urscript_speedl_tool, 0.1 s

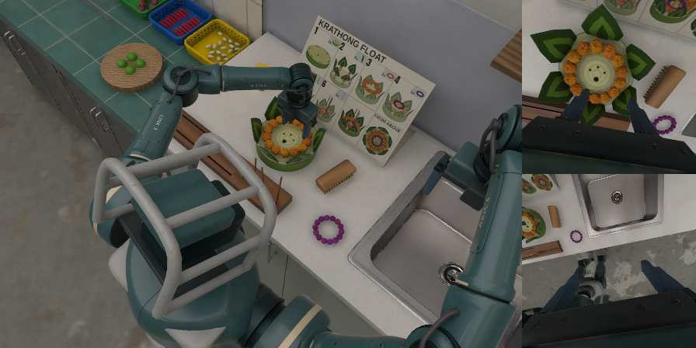R 327 653 321, 0 100 0, 75 0 -66, 110. L 98 1053 785, 0 100 1, 74 0 -67, 68. Base. Camera 2109, 0 86 51, 100 0 0

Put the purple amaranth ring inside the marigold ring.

speedl(in_tool([0.000, 0.000, 0.000, 0.00, 0.00, 0.00]), a=5) # right
rq_move(0) # right
speedl(in_tool([-0.082, 0.252, -0.043, -0.02, -0.01, 0.64]), a=5) # left
rq_move(186) # left
set_base([0.000, 0.000, 0.00])
